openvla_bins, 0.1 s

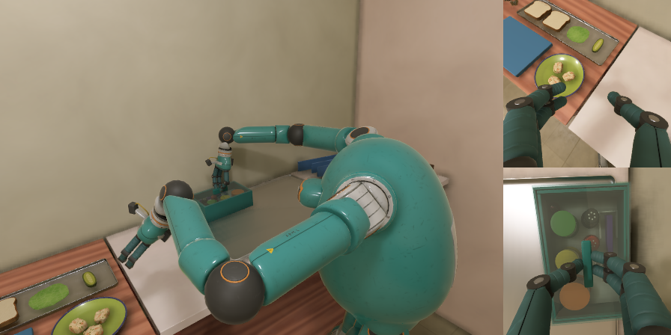R -138 88 1451, -15 95 26, -57 -30 76, 8, tips 0 -12 144, 12 13 146, -12 13 146. L -295 220 863, -55 67 51, 36 -36 86, 60, tips 0 39 146, 12 -39 147, -12 -38 147. Base. Camera 689, -6 -93 -35

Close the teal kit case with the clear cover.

128 128 128 128 128 128 0 128 128 128 128 128 128 128 128 128 128 128 128 128 128 128 123 128 128 128 128 128 128 128 128 128 128 128 128
